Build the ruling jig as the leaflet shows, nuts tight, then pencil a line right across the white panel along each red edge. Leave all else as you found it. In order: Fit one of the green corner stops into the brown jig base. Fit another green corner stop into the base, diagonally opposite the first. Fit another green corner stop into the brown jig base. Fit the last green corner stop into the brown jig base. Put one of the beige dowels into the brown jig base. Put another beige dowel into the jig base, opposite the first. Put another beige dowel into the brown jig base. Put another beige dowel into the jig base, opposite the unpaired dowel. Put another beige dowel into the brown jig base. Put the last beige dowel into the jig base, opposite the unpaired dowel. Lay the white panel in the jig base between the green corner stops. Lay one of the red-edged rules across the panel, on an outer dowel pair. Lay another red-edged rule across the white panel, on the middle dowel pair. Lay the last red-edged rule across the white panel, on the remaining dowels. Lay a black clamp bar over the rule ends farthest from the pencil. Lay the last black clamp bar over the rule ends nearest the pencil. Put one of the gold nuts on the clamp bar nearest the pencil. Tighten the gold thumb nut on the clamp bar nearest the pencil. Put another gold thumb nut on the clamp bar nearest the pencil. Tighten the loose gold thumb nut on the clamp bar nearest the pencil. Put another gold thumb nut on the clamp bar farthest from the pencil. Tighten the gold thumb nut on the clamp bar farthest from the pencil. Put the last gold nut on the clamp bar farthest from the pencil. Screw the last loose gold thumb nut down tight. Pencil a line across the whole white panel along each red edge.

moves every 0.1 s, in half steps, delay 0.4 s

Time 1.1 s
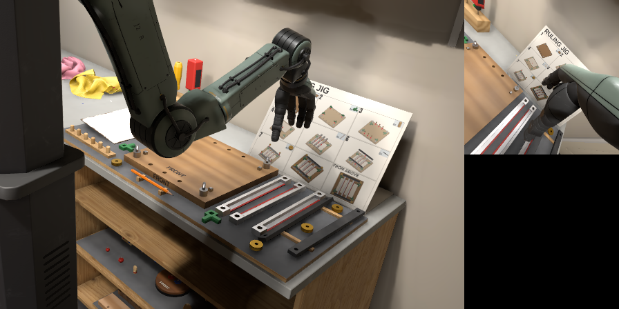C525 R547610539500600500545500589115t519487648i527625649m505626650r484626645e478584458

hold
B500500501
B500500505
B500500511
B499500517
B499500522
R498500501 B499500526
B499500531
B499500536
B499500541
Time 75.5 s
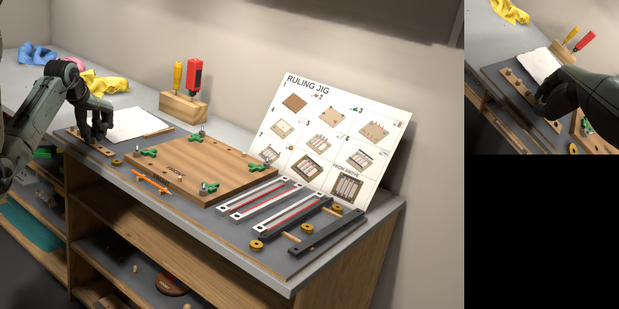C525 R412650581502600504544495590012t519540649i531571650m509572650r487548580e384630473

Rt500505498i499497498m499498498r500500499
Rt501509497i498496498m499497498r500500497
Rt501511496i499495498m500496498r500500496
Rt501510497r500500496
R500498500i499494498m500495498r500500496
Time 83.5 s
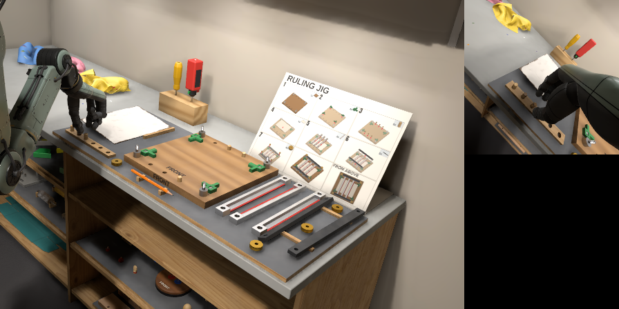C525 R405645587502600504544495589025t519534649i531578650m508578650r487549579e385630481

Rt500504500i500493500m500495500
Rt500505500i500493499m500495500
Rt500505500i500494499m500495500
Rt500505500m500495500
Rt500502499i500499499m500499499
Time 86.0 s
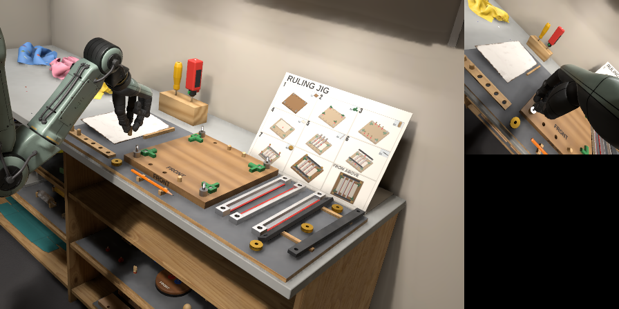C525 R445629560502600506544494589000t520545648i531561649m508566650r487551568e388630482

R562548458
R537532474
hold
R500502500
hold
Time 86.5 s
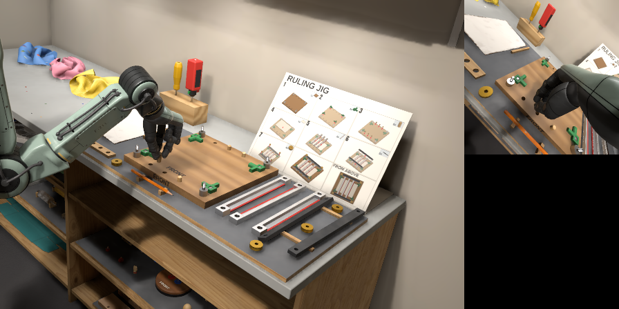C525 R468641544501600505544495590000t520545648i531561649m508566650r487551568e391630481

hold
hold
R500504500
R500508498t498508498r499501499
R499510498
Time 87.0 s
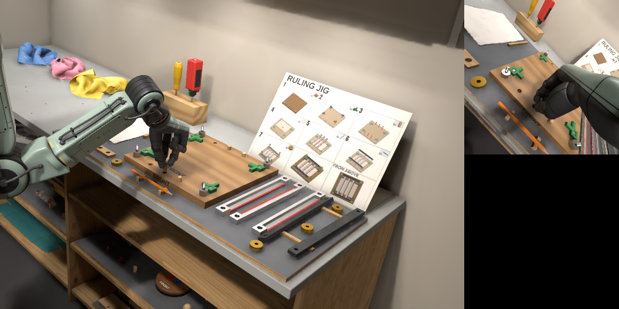C525 R471644542502600505544495589000t520545648i531561649m508566650r487551568e391630481

R500508500
R500506500
R500506500
hold
R500502500
hold
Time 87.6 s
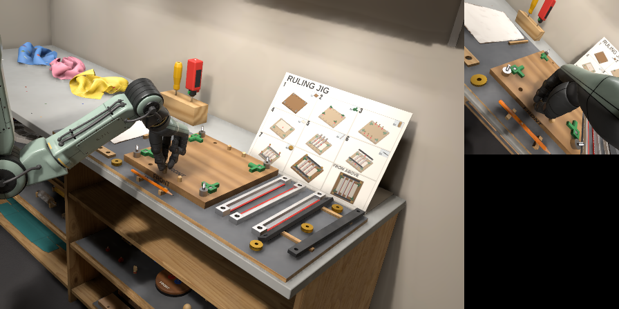C525 R471645541502600505544495589000t520545648i531561649m508566650r486552567e391630480

hold
R500502500t499504499i500499500m500497499
R500506500t501500500i500499500m500499500
R500506500t500499500i500501500m500501500
R500504500
Rt499499500i500502500m500501500
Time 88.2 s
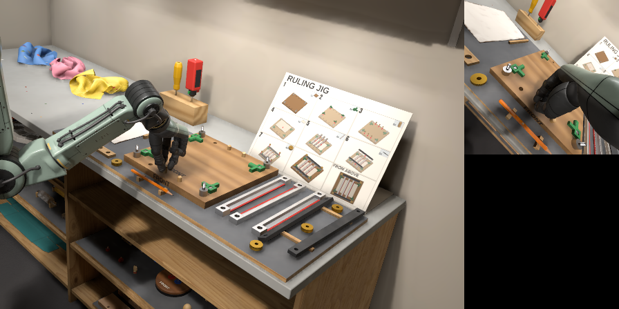C525 R471646541502600505544495589000t520545648i531561649m508566650r486552567e390630480

R500498500i500502500m500501500
Rt500495500i500506500m500505500r500500501
Rt500491499i501513499m500509499r500498506
R500498500t500489500i500516500m500511499
R500494500t500491500i500513501m500509500r501499506
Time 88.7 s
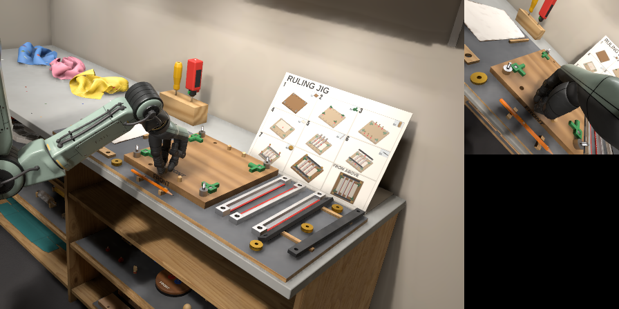C525 R471647541502600505545495589003t520543649i531562649m508568650r486552567e390630480

R500484500r501499506
R495472505t500498500r500499506
R467462525
R437458546
R418456558r500500501
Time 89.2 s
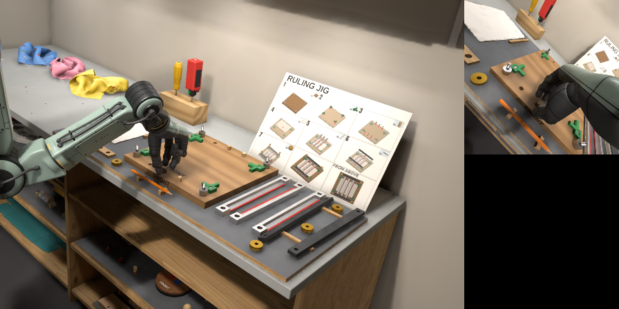C525 R471647541502600505545495589028t520532648i531579649m508580650r486550573e390630480

R410458562
R412470563
R415486559
R418496558
R418502558
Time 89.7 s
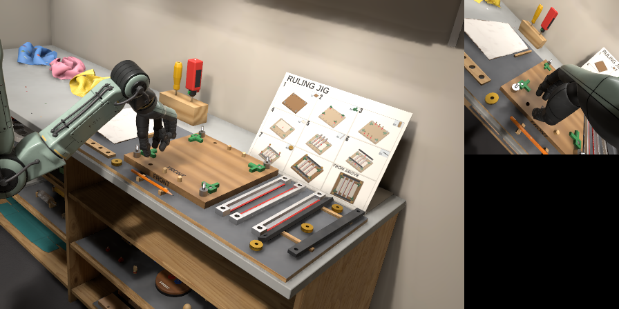C525 R459637550503600504545495589032t520530648i531581650m508582650r486549579e389630481

R417506560
R417510560
R418512558
R415516559
R412520563
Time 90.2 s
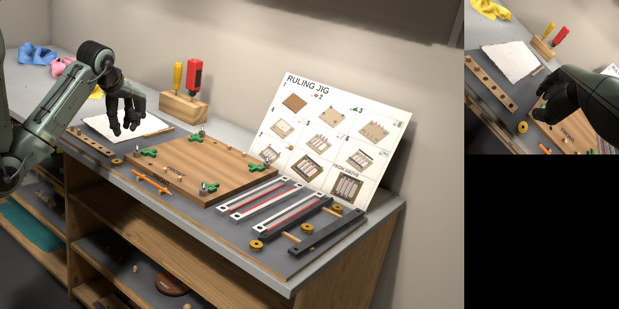C525 R436633567503600504545495589032t520530648i531581650m508582650r486549579e386630480

R412522563
R422520557
R440516543
R469508523
hold
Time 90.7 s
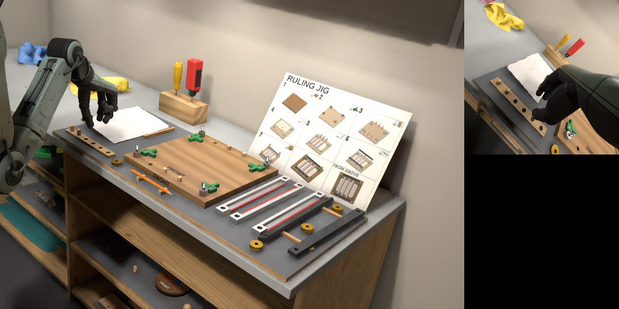C525 R412637583503600504545495589032t520530648i531581650m508582650r486549579e386630483

hold
hold
R496522501t500502500i500497500m500497500
R489540503t500505500i500495500m500495500
R491540504i500494500m500495500
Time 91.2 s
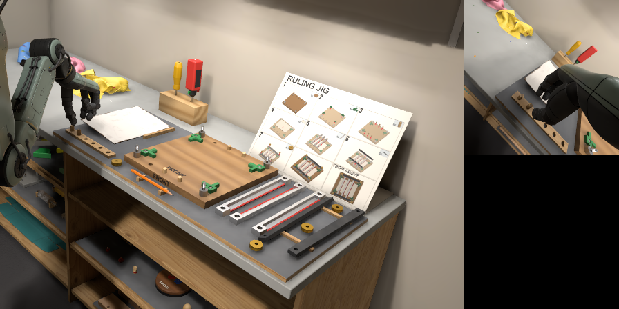C525 R399640593503600504545495589032t520530648i531581650m508582650r486549579e385629488

R495530503t500504500i500494500m500495500
R498522501t500504500i500494500m500495500
R500516500i500494500m500495500
Rt499504500i500494500m500495500
Rt499504500i500494500m500495500
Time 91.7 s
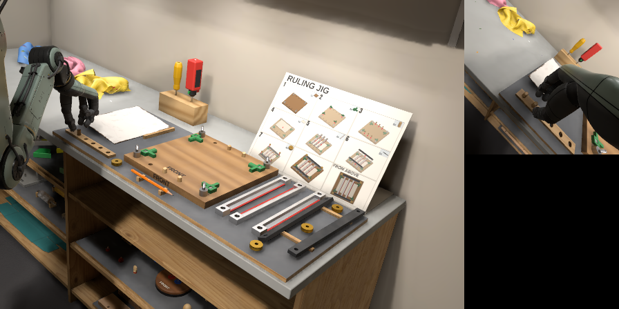C525 R398645593502600504544495589025t520533649i531577650m508578650r486549579e385630485

R500500500t500504500i500494500m500495500
Rt500504500i500494500m500495500
Rt500504500m500495499
Rt500502500m500495499
Rt500503499i499497499m500499499
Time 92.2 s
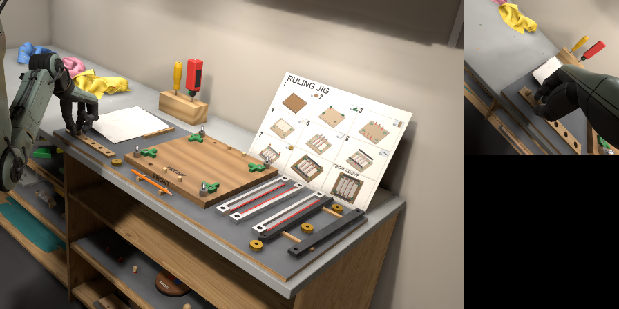C525 R398650594502600505544495589010t519540649i531567650m508570650r486549579e385630484

Rt501507498i498495498m500498499r500500497
Rt501509497m500498498
R500498500m500497498r500500496
R500486498t501509497i499495498m500496498r500500497
R506472500t501508498i499494498r500500497
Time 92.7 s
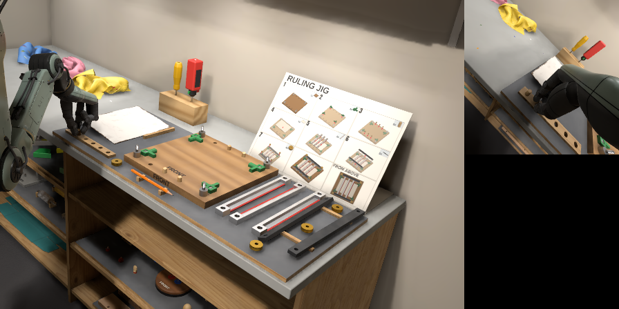C525 R398650594502600505544495589002t519542649i531562651m508565650r486549579e385630484

R533460502r500501497
R565454506
R591458508m499495498r500501497
R609464509t501508498i499496499r500501497
R615476508r500501497
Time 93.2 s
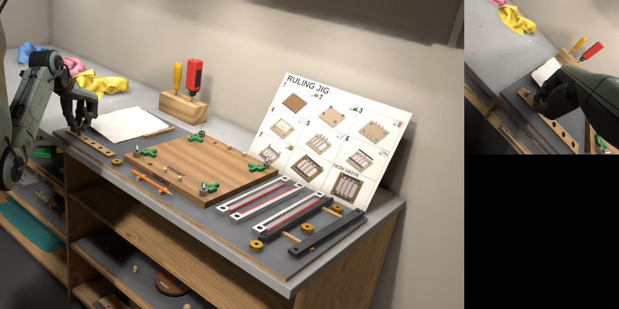C525 R398647594502600505545495589000t519544648i531561650m508565649r486549574e385630485

R619484509t501508497m500494498r500501497
R619490509t501509497i498495498r500501498
R619492509
R617496509
R617498509
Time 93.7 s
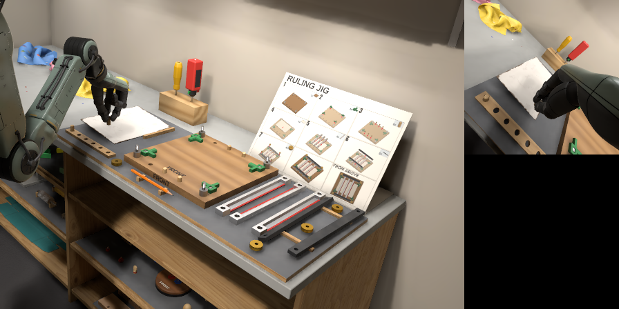C525 R423637595502600505544495590000t520545648i531559650m508565650r486551570e390628495

R617500509
R619502509
R619504509
R617508509
R615514508
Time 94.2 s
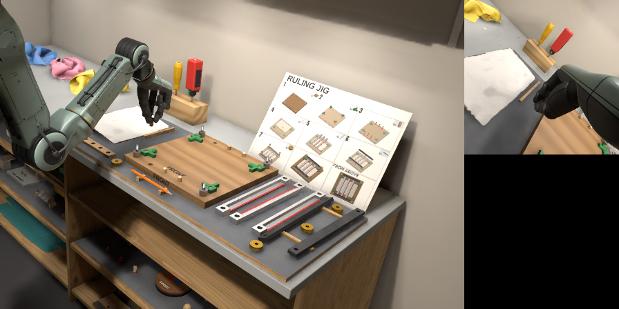C525 R456635598501600504544495590000t520545648i531559650m508565650r486552568e404624506

R611522509
R591530508
R563536505
R530524503
hold
